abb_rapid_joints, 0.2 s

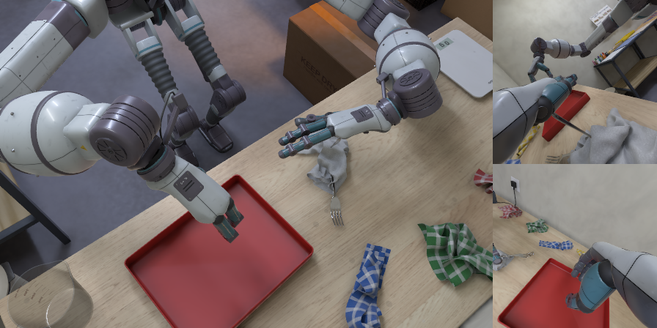R joints 121 65 -61 104 83 -77 31, 770 -324 1046, -3 17 -98, 98 18 0, 40, tips 21 28 153, 30 88 154, 6 88 154. L joints 99 32 -50 90 118 -73 -60, 743 -20 924, -3 -47 -88, 26 85 -46, 35, tips 72 -128 91, 37 -177 119, 6 -190 126. Torso joints 278. Base. Camera 1069 -467 1790, -41 29 -87, 58 82 0
T_ROB_R: MoveAbsJ [120.6,64.8,-60.9,104.0,83.5,-76.8,31.5], vmax, fine, tool0;
T_ROB_R: g_MoveTo 40.0;
T_ROB_R: Set_thumb [21.1,27.5,153.2];
T_ROB_R: Set_index [29.7,88.0,154.5];
T_ROB_R: Set_middle [5.9,87.9,154.1];
T_ROB_L: MoveAbsJ [98.8,32.3,-49.8,90.1,117.6,-72.9,-60.3], vmax, fine, tool0;
T_ROB_L: g_MoveTo 35.1;
T_ROB_L: Set_thumb [72.2,-127.9,91.5];
T_ROB_L: Set_index [37.4,-176.9,119.0];
T_ROB_L: Set_middle [5.8,-189.9,125.9];
Set_torso [278.0];
Set_base [0.0,0.0,0.0];

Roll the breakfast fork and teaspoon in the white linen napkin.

T_ROB_R: g_MoveTo 40.2;
T_ROB_R: Set_thumb [21.2,27.3,153.3];
T_ROB_R: Set_middle [5.9,87.5,154.1];
T_ROB_L: MoveAbsJ [98.2,32.1,-49.9,90.1,117.2,-72.7,-60.7], vmax, fine, tool0;
T_ROB_L: Set_thumb [72.1,-128.5,91.3];
